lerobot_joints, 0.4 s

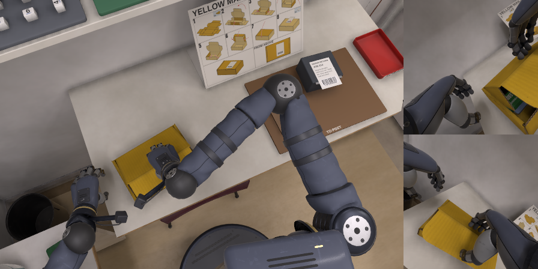R joints 104 9 -98 116 63 -88 105, 438 64 1023, 1 0 -100, 100 6 1, 57, tips 15 11 124, 21 82 125, 4 83 125, -12 83 121, -27 85 109. L joints 73 79 -82 132 42 -44 60, 491 236 993, 25 -19 -95, -93 22 -29, 44, tips 15 -17 125, 21 -75 125, 4 -77 125, -12 -78 121, -28 -79 109. Torso joints 695. Base. Camera 173 81 1945, 31 -18 -94, -49 -87 0
{"right_j1.pos": 103.5, "right_j2.pos": 9.2, "right_j3.pos": -97.6, "right_j4.pos": 115.6, "right_j5.pos": 63.0, "right_j6.pos": -88.5, "right_j7.pos": 105.4, "right_grip.pos": 59, "right_thumb_x.pos": 15.0, "right_thumb_y.pos": 11.1, "right_thumb_z.pos": 124.1, "right_index_x.pos": 20.8, "right_index_y.pos": 82.3, "right_index_z.pos": 125.4, "right_middle_x.pos": 3.9, "right_middle_y.pos": 83.1, "right_middle_z.pos": 125.1, "right_ring_x.pos": -12.5, "right_ring_y.pos": 83.1, "right_ring_z.pos": 121.3, "right_little_x.pos": -27.2, "right_little_y.pos": 84.7, "right_little_z.pos": 109.0, "left_j1.pos": 72.8, "left_j2.pos": 79.0, "left_j3.pos": -82.1, "left_j4.pos": 132.2, "left_j5.pos": 42.2, "left_j6.pos": -43.5, "left_j7.pos": 59.8, "left_grip.pos": 46, "left_thumb_x.pos": 15.0, "left_thumb_y.pos": -17.0, "left_thumb_z.pos": 124.8, "left_index_x.pos": 20.9, "left_index_y.pos": -75.4, "left_index_z.pos": 125.2, "left_middle_x.pos": 4.3, "left_middle_y.pos": -77.4, "left_middle_z.pos": 125.5, "left_ring_x.pos": -12.1, "left_ring_y.pos": -77.6, "left_ring_z.pos": 121.2, "left_little_x.pos": -27.5, "left_little_y.pos": -79.3, "left_little_z.pos": 109.4, "t1.pos": 695.3, "forward.pos": 0.0, "left.pos": 0.0, "turn_left.pos": 0.0}

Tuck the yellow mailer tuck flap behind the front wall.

{"right_j1.pos": 103.4, "right_j2.pos": 9.3, "right_j3.pos": -97.7, "right_j4.pos": 115.6, "right_j5.pos": 63.0, "right_j6.pos": -88.3, "right_j7.pos": 105.3, "right_grip.pos": 58, "right_thumb_x.pos": 15.6, "right_thumb_y.pos": 10.7, "right_thumb_z.pos": 124.2, "right_index_x.pos": 20.7, "right_index_y.pos": 81.8, "right_index_z.pos": 125.4, "right_middle_x.pos": 4.0, "right_middle_y.pos": 82.0, "right_middle_z.pos": 125.2, "right_ring_x.pos": -12.4, "right_ring_y.pos": 83.4, "right_ring_z.pos": 121.3, "right_little_x.pos": -27.2, "right_little_y.pos": 84.8, "right_little_z.pos": 108.9, "left_j1.pos": 82.8, "left_j2.pos": 67.0, "left_j3.pos": -85.3, "left_j4.pos": 105.7, "left_j5.pos": 90.8, "left_j6.pos": -46.6, "left_j7.pos": 6.3, "left_grip.pos": 47, "left_thumb_x.pos": 14.6, "left_thumb_y.pos": -16.9, "left_thumb_z.pos": 124.8, "left_index_x.pos": 20.9, "left_index_y.pos": -77.4, "left_index_z.pos": 125.2, "left_middle_x.pos": 4.3, "left_middle_y.pos": -77.5, "left_middle_z.pos": 125.5, "left_ring_x.pos": -12.1, "left_ring_y.pos": -77.6, "left_ring_z.pos": 121.1, "left_little_x.pos": -27.6, "left_little_y.pos": -79.4, "left_little_z.pos": 109.4, "t1.pos": 695.2, "forward.pos": 0.1, "left.pos": 0.0, "turn_left.pos": 0.0}
